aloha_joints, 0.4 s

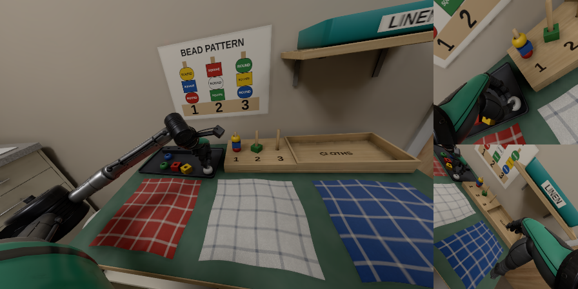R joints 99 55 -42 107 -89 92 -173, 515 -189 265, 9 0 -100, 74 67 7, 96, tips 15 -12 123, 21 106 124, 4 106 125, -13 107 122, -28 104 102. L joints 46 69 -20 119 50 -88 53, 536 350 48, -1 0 -100, -93 -36 1, 10, tips 15 -32 123, 23 -58 125, 6 -56 124, -10 -42 59, -21 -40 53. Torso joints 140. Base. Head 32 17. Camera 201 49 380, 71 50 -50, 50 -85 -14
[0.809, 1.206, -0.355, 2.083, 0.866, -1.535, 0.929, 0.10, 0.015, -0.032, 0.123, 0.023, -0.058, 0.125, 0.006, -0.056, 0.124, -0.010, -0.042, 0.059, -0.021, -0.040, 0.053, 1.734, 0.963, -0.725, 1.874, -1.562, 1.613, -3.014, 1.00, 0.015, -0.012, 0.123, 0.021, 0.106, 0.124, 0.004, 0.106, 0.125, -0.013, 0.107, 0.122, -0.028, 0.104, 0.102, 0.140, 0.000, 0.000, 0.000, 0.551, 0.299]

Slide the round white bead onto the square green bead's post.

[0.811, 1.206, -0.355, 2.083, 0.867, -1.536, 0.928, 0.00, 0.015, -0.036, 0.124, 0.024, -0.051, 0.126, 0.006, -0.050, 0.125, -0.010, -0.041, 0.066, -0.022, -0.039, 0.059, 1.733, 0.963, -0.725, 1.873, -1.562, 1.612, -3.014, 1.00, 0.015, -0.012, 0.123, 0.021, 0.106, 0.124, 0.004, 0.106, 0.125, -0.013, 0.107, 0.122, -0.028, 0.104, 0.102, 0.140, 0.000, 0.000, 0.000, 0.551, 0.299]
